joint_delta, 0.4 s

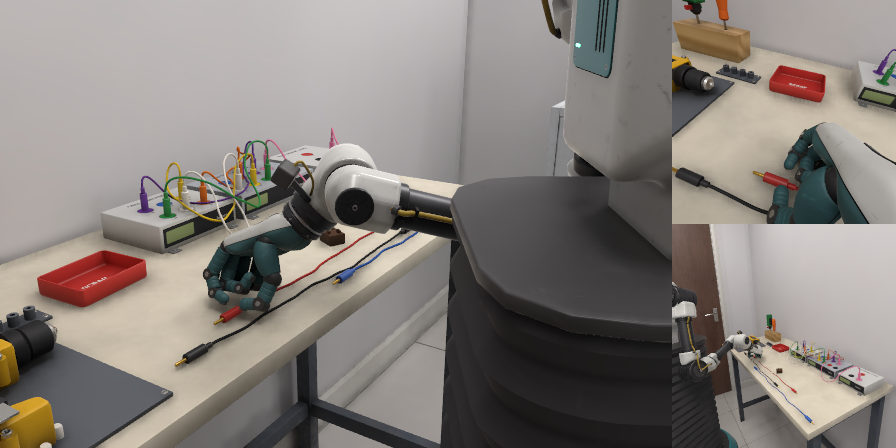R joints -15 14 123 9 -60 48, 404 -251 8, 24 41 -88, 87 -50 0, 10, tips 17 29 106, 18 65 108, 6 43 74, -10 41 66, -21 39 59. Torso joints 362. Base. Camera 236 501 390, 5 -94 -33, -100 -5 -1

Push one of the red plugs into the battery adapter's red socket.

R496494482497521494501t500500500i500500500m500500500r500500500l500500500 B500500500
